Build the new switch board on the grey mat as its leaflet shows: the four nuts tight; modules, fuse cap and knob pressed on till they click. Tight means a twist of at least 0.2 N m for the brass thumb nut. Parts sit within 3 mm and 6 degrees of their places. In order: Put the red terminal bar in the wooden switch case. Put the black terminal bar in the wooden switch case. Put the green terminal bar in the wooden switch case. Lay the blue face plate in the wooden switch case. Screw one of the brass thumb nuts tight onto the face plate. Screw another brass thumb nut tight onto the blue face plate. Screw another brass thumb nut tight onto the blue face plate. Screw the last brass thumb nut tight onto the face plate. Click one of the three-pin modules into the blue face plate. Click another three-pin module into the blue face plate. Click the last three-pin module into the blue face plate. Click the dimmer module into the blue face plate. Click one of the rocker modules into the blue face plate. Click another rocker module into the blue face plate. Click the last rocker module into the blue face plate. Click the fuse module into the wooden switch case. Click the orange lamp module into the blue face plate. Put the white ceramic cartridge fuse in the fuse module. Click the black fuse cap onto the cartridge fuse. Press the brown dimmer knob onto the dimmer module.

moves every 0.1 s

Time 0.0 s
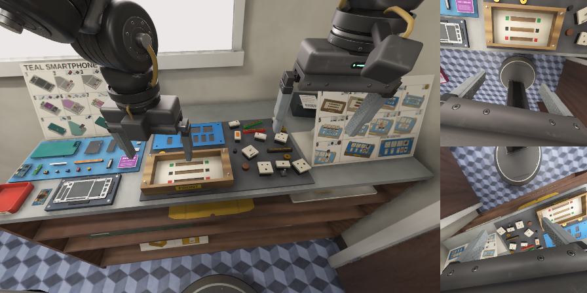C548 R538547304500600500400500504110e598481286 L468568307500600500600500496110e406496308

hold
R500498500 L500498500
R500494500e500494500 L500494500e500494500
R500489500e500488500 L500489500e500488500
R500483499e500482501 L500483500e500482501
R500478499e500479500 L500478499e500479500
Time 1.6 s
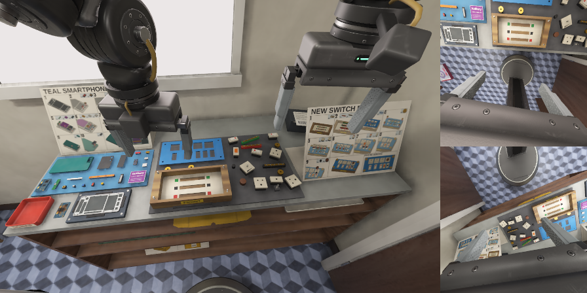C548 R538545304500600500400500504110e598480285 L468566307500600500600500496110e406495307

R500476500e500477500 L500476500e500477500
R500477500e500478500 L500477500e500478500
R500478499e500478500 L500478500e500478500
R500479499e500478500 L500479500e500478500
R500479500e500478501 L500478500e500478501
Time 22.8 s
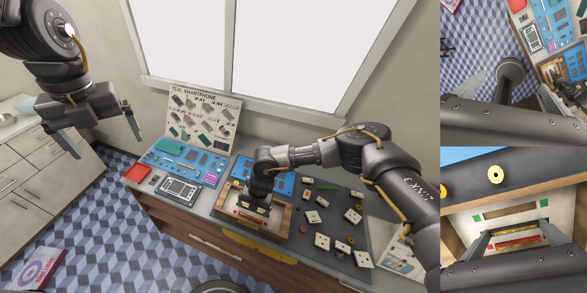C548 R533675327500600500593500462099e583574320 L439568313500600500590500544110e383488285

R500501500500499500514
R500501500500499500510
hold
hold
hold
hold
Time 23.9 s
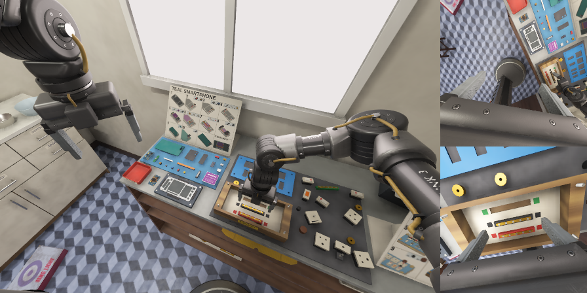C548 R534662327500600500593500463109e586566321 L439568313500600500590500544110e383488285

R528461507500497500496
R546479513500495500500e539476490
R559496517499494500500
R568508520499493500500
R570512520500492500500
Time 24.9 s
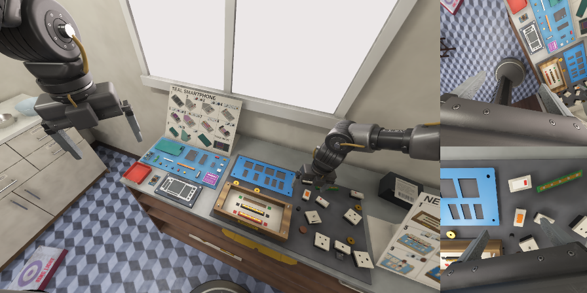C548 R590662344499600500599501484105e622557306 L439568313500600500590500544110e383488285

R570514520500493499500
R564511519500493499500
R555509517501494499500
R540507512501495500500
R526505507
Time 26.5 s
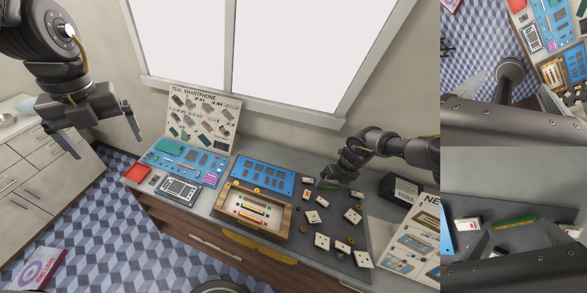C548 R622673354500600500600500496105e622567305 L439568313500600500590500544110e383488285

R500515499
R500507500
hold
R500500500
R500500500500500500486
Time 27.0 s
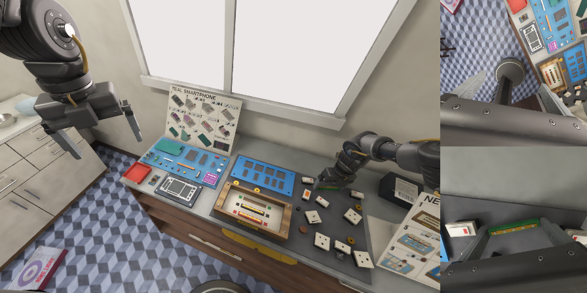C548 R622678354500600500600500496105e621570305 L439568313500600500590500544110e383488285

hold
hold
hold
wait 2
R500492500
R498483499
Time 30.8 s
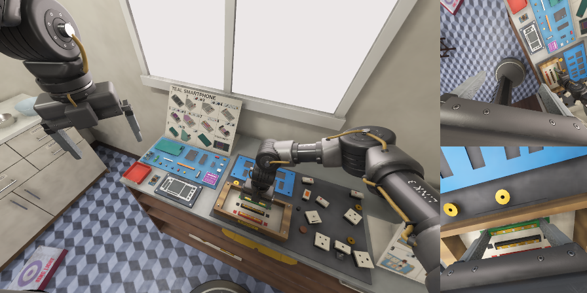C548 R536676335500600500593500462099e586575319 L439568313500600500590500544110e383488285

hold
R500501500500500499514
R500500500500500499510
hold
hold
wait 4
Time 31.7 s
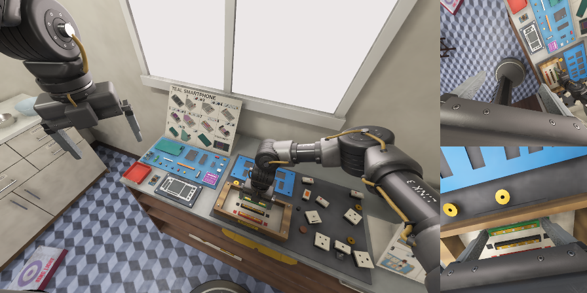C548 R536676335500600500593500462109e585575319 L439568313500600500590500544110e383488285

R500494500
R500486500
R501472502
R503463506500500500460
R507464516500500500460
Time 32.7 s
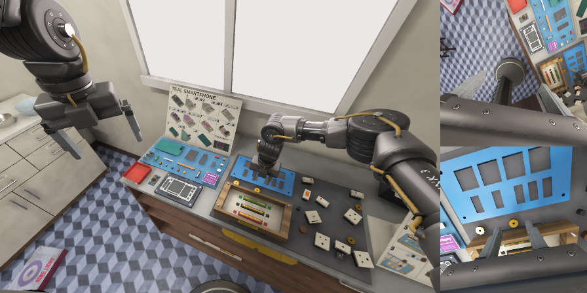C548 R544663356500600499593500462042e584566322 L439568313500600500590500544110e383488285

R521519553
R518516545
R513512532
R508507522
R504504511
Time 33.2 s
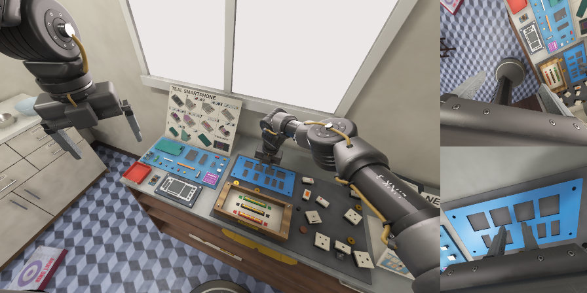C548 R552670376500600499593500462030e565573322 L439568313500600500590500544110e384488285

hold
hold
hold
R501506501
R501512501e492509496
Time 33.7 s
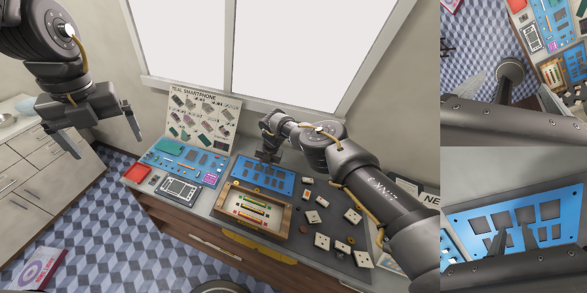C548 R552671377500600500593500462030e561575322 L439568313500600500590500544110e383488285

R502517500e489514495
R502515500e488515495
R501512500e489514495
R501507500e494508497
R500503500e497504498
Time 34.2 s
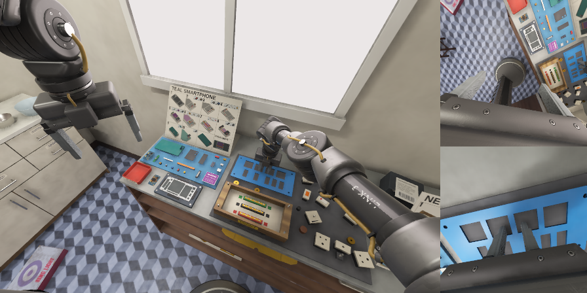C548 R553677377500600500593500463030e557581319 L439567313500600500590500544110e383488285

Re499501499
R500500500
hold
hold
R500500500500500500470
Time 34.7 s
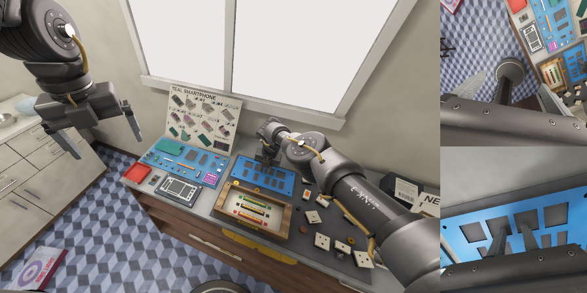C548 R553678377500600500593500463030e556581319 L439568313500600500590500544110e383488285

hold
hold
hold
R500500500
hold
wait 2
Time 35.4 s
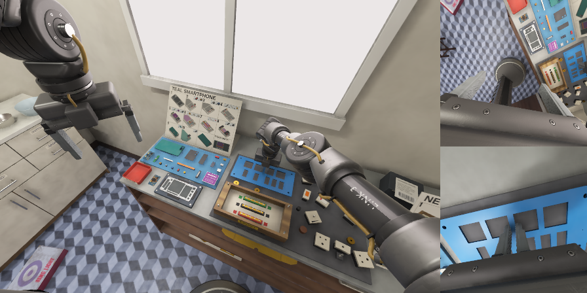C548 R553678377500600500593500463010e556581319 L439568313500600500590500544110e383488285

R500493500
R500484499
R500468496
R496456489
R490455475
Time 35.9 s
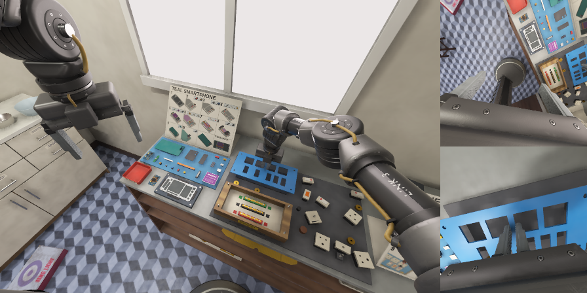C548 R552665374501600501593499462010e569571322 L439568313500600500590500544110e383488285

R483465459
R477482444
R473494436
R471502431
R473503434e508500498
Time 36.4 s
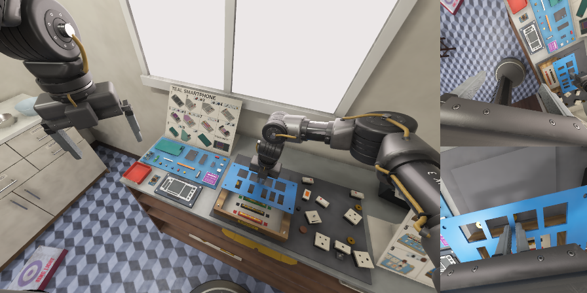C548 R540659347500600501593500462010e589566321 L439568313500600500590500544110e383488285

R478504443e499496501
R483504455
R489508474
R495511487
R499509496
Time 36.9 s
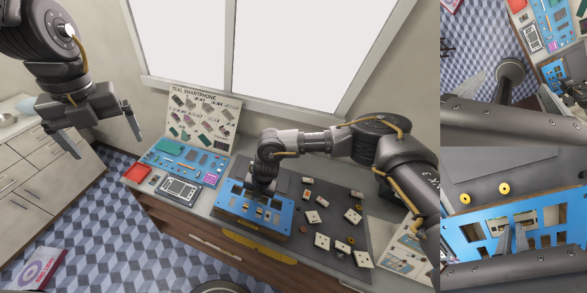C548 R534662331500600500593500462010e588567321 L439568313500600500590500544110e383488285

hold
hold
hold
hold
hold
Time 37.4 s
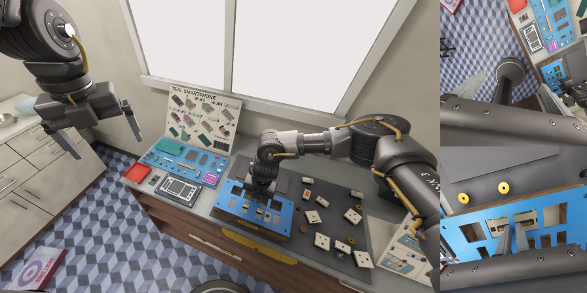C548 R534663331500600500593500462010e587568321 L439568313500600500590500544110e383488285

R500503500
R500505500
R500507499
R500507500
R500508500
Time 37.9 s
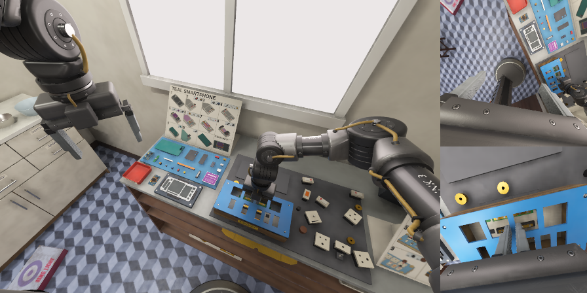C548 R534666331500600500593500462010e587569320 L439568313500600500590500544110e383488285

R500508500
R500506500
R500504500
hold
hold
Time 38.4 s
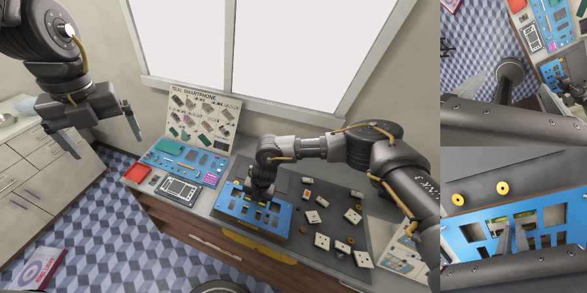C548 R534668332500600500593500462010e587571320 L439568313500600500590500544110e383488285

hold
R500502499500500500515
R500501499500500500510
hold
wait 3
R500492500
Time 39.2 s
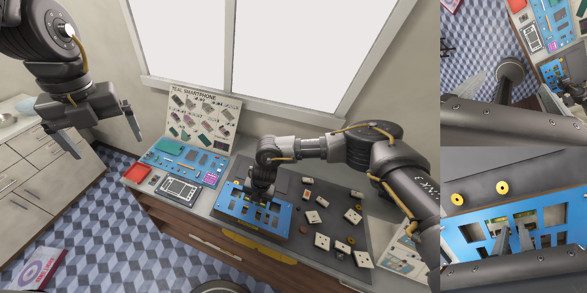C548 R534668331500600500593500462020e587571320 L439568313500600500590500544110e383488285

R501483502500500500518
R503474509
R506474518
R510484533500501500500
R514500543
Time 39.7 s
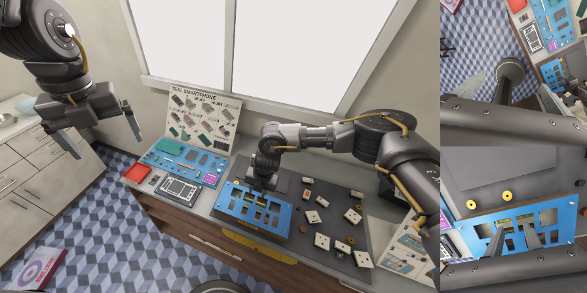C548 R536658338500600500593500462038e588564321 L439568313500600500590500544110e383488285

R512517539500501500500
R508528526
R504529512
R501523504
R500513500
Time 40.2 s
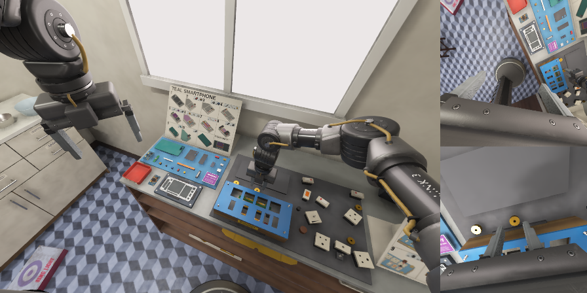C548 R540668350500600499592499461038e584570321 L439568313500600500590500544110e383488285

hold
hold
hold
R501504500500503500500
R501508499500506500500
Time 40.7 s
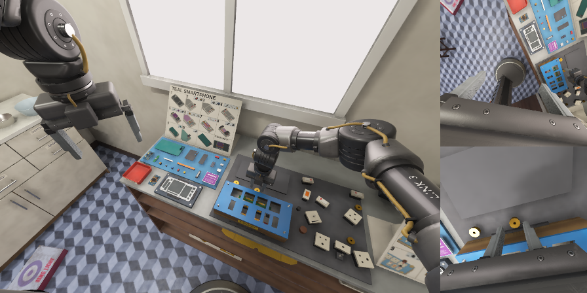C548 R540671350500600500591500459038e584572321 L439568313500600500590500544110e383488285

R502513499500507500500
R502516499500507500500
R501516500
R500513500
R500507500
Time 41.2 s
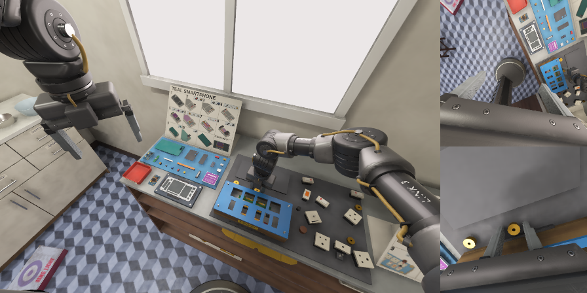C548 R540678350500600500588500452038e582577320 L439568313500600500590500544110e383488285

hold
R500500500
R500500500501500500477
hold
hold
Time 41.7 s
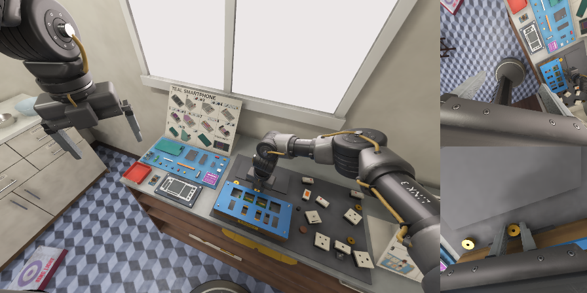C548 R541678350500600500588500452024e582577319 L439568313500600500590500544110e383488285

hold
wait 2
R500492500
R500482500
R501466499500497500500e509474505
R503456496499492500500
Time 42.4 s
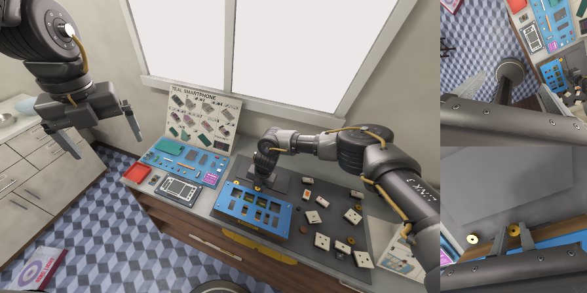C548 R541672349500600501588500453024e584573320 L439568313500600500590500544110e383488285

R509457494499481500500
R514467489499469500500
R519482486500456500500
R522493483500447500500
R523499482499443500500
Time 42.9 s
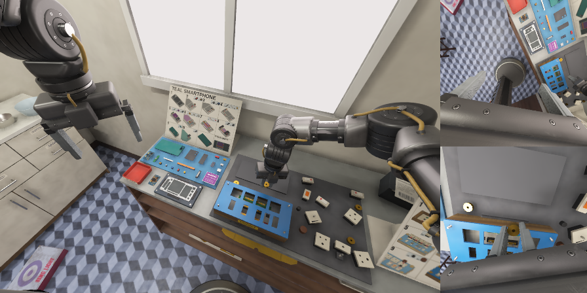C548 R547658344500600501600500509024e595560320 L439567313500600500590500544110e383488285

R524500481499442500500
R523500481499442500500e520486493
R524500481500441500500e519485493
R523499482500442500500e518484492
R524499482500443500500e520490491
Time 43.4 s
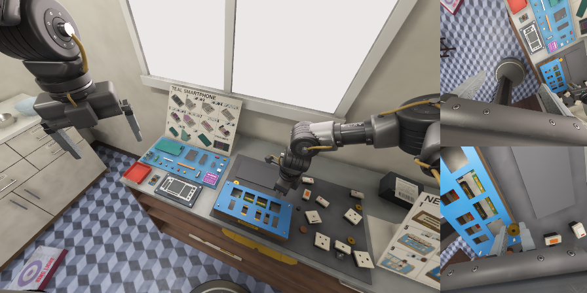C548 R558658336500600500555500583024e605553316 L439567313500600500590500544110e383488285

R522500482499445500500e523498488 Le500501500
R521500483499448500500
R518500486499457500500
R513501490500468500500e516505490
R507506494500481500500e511511493
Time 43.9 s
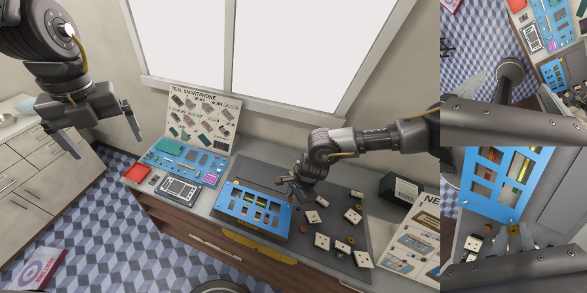C548 R569658328500600500470500595024e614552312 L439568313500600500590500544110e383488285

R503510498500492500500e506512496
R501509500
R500504500500500500500
hold
hold
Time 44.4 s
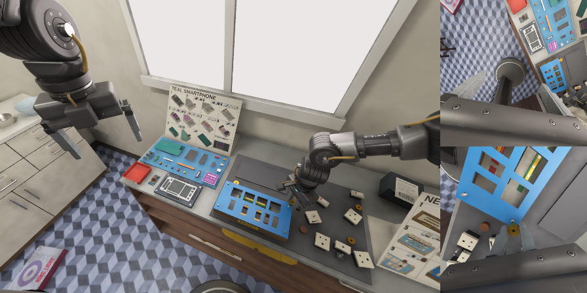C548 R569661328500600500463500593024e615555311 L439567313500600500590500544110e383488285

R496500498
R493502497
R494504497
R498505499
R500505500
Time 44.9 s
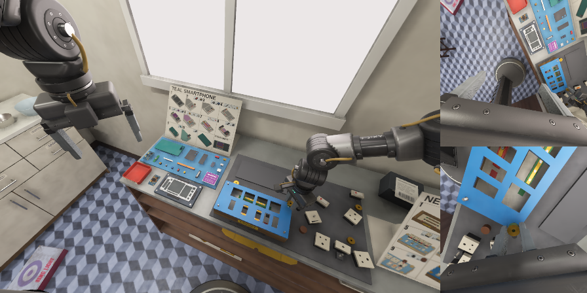C548 R568662327500600500463500593024e614557311 L439567313500600500590500544110e383488285

R500505500
R500505500
R500505500
hold
hold
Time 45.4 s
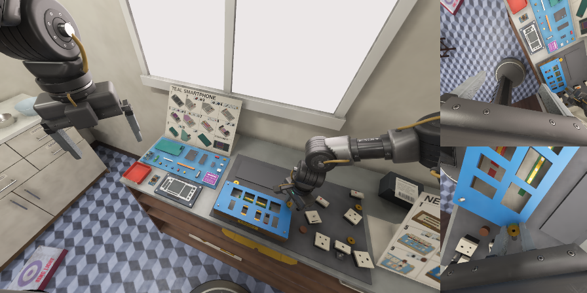C548 R568665327500600500463500593024e614558311 L439567313500600500590500544110e383488285

hold
R500500500500524500500
R500500500500549500500
R500500500500565500500
R500500500500566500500e504509496
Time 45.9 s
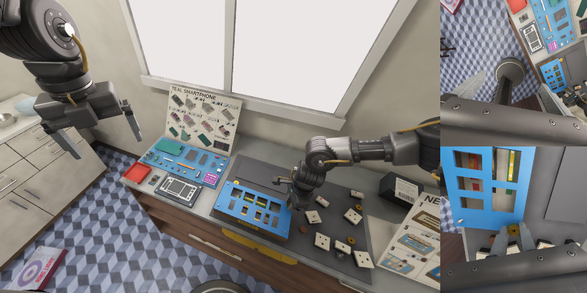C548 R568665327500600500515500599024e615561310 L439567313500600500590500544110e383488285

R500500500500566500500
R500500500500566500500
R500500500500567500500
R500500500500566500500e502508497
R500500500500566500500
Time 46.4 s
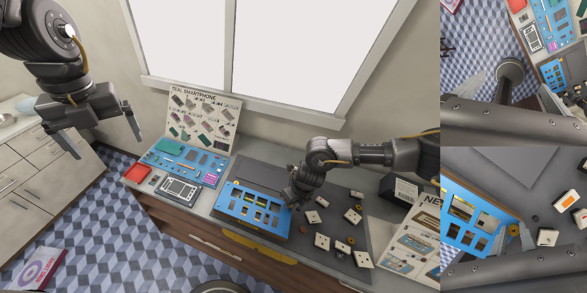C548 R568665327500600500595500530024e617566308 L439568313500600500590500544110e383488285

R500500500500566500500
R500500500500566500500
R500500500500566500500
R500500500500566500500e500507498
R500500500500566500500
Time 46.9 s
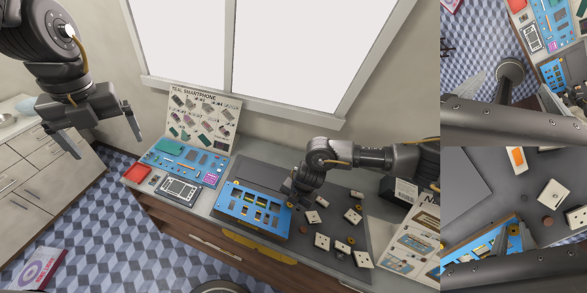C548 R568665327500600500568500427024e618571306 L439568313500600500590500544110e383488285

R500500500500567500500e499500501
R500500500500566500500e498498502
R500500500500565500500
R500500500500565500500e499501500
R500500500500566500500e499499501
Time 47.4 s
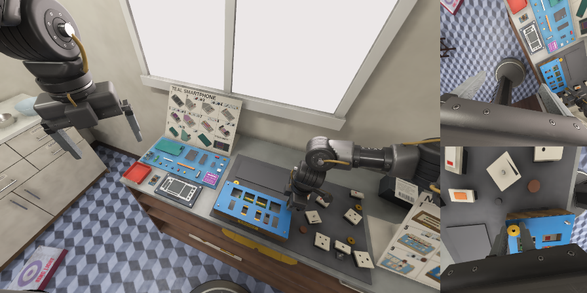C548 R568665327500600500464500407024e618571306 L439568313500600500590500544110e383488285

R500500500500567500500
R500500500500566500500e501505498
R500500500500563500500
R500500500500550500500e500497501
R500500500500534500515
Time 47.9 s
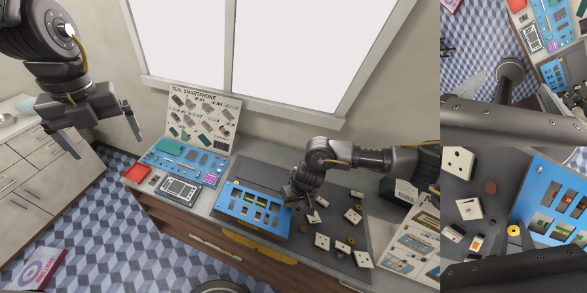C548 R568665327500600500402500479024e618572306 L439568313500600500590500544110e383488285

R500500500500518500507
hold
hold
R500500499500495500500e499495502
R500500499500475500500
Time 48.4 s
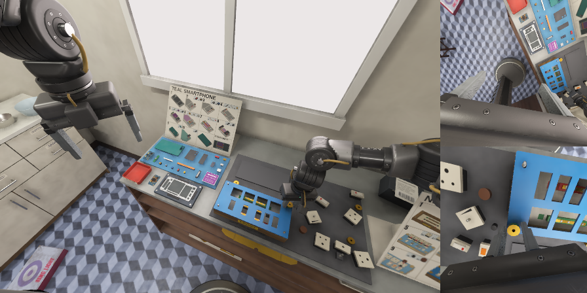C548 R568665327500600500400500499031e618571306 L439567313500600500590500544110e383488285

R499500500500452500500
R499500500500437500500
R500500500500434500500e496490505
R501500500500434500500
R500499500500433500500
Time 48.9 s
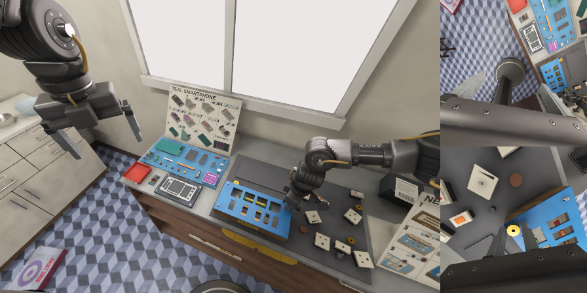C548 R568665327500600500443500418031e617567308 L439568313500600500590500544110e383488285

R500500499500434500500
R500499500500434500500e495490505
R500500500500433500500
R500499500500433500500
R500500499500435500500e496490504
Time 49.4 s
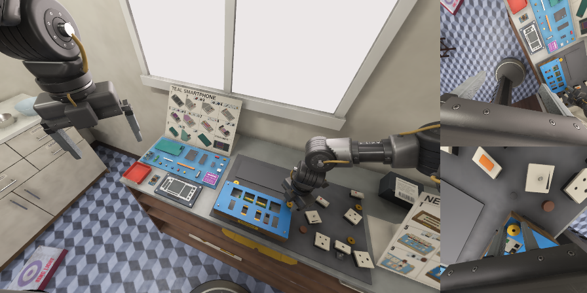C548 R568665327500600500550500413031e616563310 L439567313500600500590500544110e383488285

R500500500500434500500
R500500500500433500500
R500500500500434500500e494488505
R500500500500434500500e498494502
R500500500500435500500
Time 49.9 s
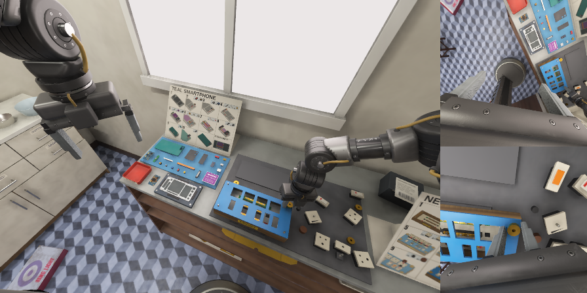C548 R567665327500600500600500508031e613558312 L439567313500600500590500544110e383488285

R501500500500434500500
R500499500500433500500e502500499
R500500500500434500500
R500500499500435500500e503503498
R500500500500434500500
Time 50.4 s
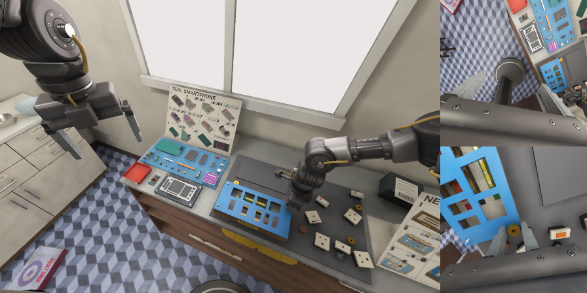C548 R568665327500600500536500593031e613558312 L439568313500600500590500544110e383488285

R500500500499435500500e501498500
R500500501500434500500e501503499
R500500500500437500500
R500500499500448500500
R500499500500464500484
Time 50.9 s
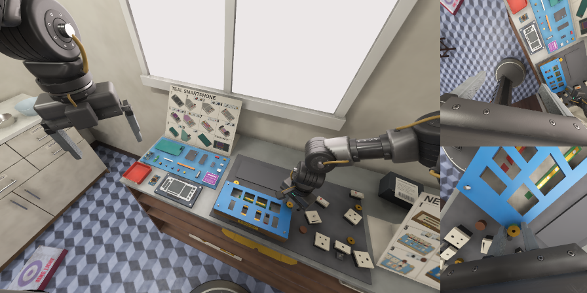C548 R568665327500600500437500577031e613558312 L439568313500600500590500544110e383488285

R500500500500482500500
hold
R500500500500499500500
hold
hold
R500500500500525500500
